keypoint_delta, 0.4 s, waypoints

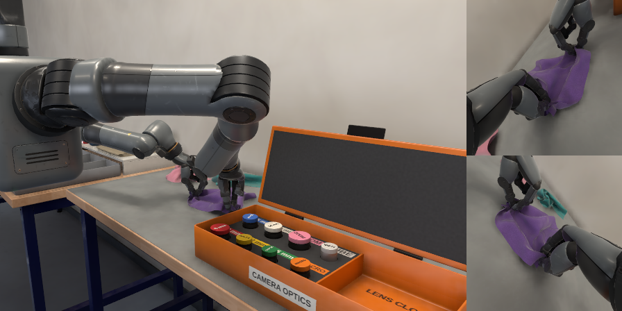R -15 371 1031, 0 100 1, 26 -1 97, 0, tips 17 42 121, 24 55 124, 6 51 122, -14 43 57. L -126 371 1152, 2 100 1, -98 2 -21, 0, tips 18 -46 120, 24 -54 124, 6 -53 123, -14 -43 57. Camera 397, 0 21 98, 100 0 0

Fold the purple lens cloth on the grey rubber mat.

R500500500t504527486i499483493m500487493r500500500 L500495500500499500500499500t503477487i499515493m500513493r500501500
